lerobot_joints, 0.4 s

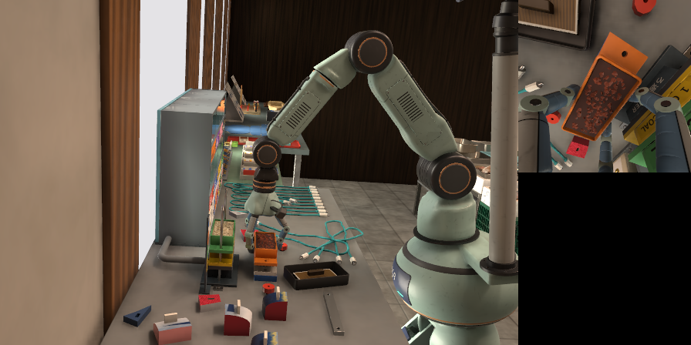R joints -2 24 111 0 35 1, 435 18 65, 0 1 -100, 100 1 0, 68, tips 0 -47 146, 32 22 146, -32 22 146. Torso joints 245. Base. Camera 468 1254 577, -1 -97 -25, -100 0 7
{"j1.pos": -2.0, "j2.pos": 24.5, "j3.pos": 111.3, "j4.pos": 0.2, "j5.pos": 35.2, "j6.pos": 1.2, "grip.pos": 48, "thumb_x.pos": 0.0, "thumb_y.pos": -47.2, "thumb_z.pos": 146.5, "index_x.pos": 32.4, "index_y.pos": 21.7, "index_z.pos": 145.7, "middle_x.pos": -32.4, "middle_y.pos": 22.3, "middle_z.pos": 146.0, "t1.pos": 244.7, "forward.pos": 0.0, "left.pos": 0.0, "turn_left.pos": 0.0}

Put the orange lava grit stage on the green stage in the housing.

{"j1.pos": -2.2, "j2.pos": 19.2, "j3.pos": 108.6, "j4.pos": 0.3, "j5.pos": 43.4, "j6.pos": 1.4, "grip.pos": 37, "thumb_x.pos": 0.0, "thumb_y.pos": -34.7, "thumb_z.pos": 144.5, "index_x.pos": 27.6, "index_y.pos": 14.8, "index_z.pos": 143.9, "middle_x.pos": -27.4, "middle_y.pos": 13.3, "middle_z.pos": 145.0, "t1.pos": 244.8, "forward.pos": -0.1, "left.pos": -0.2, "turn_left.pos": 0.0}
